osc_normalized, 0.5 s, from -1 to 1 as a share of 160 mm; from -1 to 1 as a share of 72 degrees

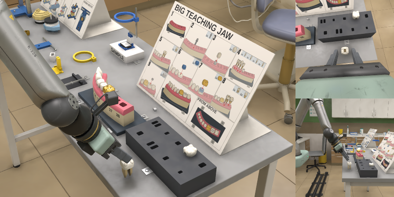R 516 -179 90, 60 -3 -80, -3 -100 1, 44. Camera 112 -910 809, 46 69 -56, 83 -55 0

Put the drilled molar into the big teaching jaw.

[0.059, -0.003, -0.155, 0.000, 0.000, 0.000, 0.21]
